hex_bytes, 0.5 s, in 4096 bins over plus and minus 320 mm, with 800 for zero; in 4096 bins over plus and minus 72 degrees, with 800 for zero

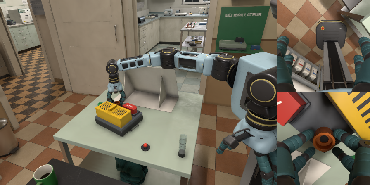R -160 548 919, 0 100 0, -98 0 -19, 31, tips 18 -24 131, 19 24 131, -19 24 131, -19 -24 131. L 248 384 307, 0 100 0, -39 0 92, 112, tips 19 66 131, 19 -66 131, -19 -66 131, -19 66 131. Base. Camera 632, -2 47 88, 100 5 0

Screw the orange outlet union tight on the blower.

7FC8038038028007FBB7E800800800800800800800800800800800800800800800800800800000800800800800800800800800800800800800800800800
